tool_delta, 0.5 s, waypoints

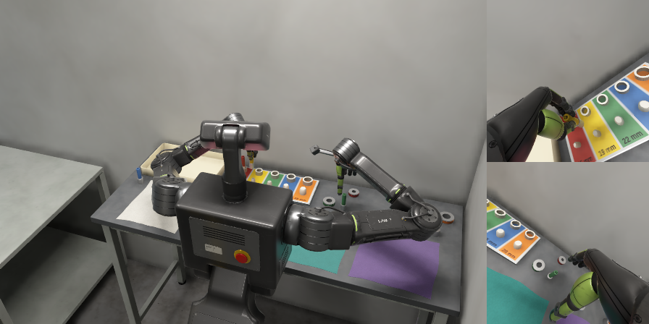R 298 1007 1304, 0 100 0, 36 0 93, 96, tips 15 -12 123, 21 106 124, 4 106 125, -13 107 122, -28 104 102. L -14 1044 1543, -1 100 -1, -37 -1 -93, 6, tips 15 -36 124, 24 -55 125, 6 -57 125, -10 -43 56, -22 -42 51. Base. Camera 1172, -3 57 82, 100 5 0

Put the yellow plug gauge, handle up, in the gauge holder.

R500500500500500500500 L514457526501501500494t502482494i498509496m499509496r500500500l500500500 B500500500
